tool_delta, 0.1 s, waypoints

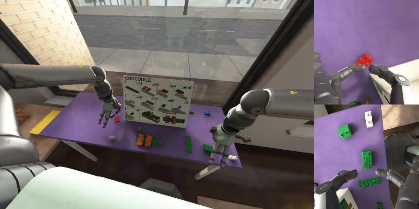R 293 533 217, 0 100 0, -29 0 -96, 38, tips 0 -29 129, 23 103 129, 0 27 131, -23 103 129. L -283 570 431, -1 100 0, 57 0 82, 6, tips 0 14 129, 23 -103 129, 0 -10 130, -23 -103 129. Base. Camera 610, 0 73 68, 100 0 0

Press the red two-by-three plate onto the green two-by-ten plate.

R499500500500500500501t500500500i500501500m500500500 L497497506500500500494t500497499i500502502m500505499r500502502 B500500500
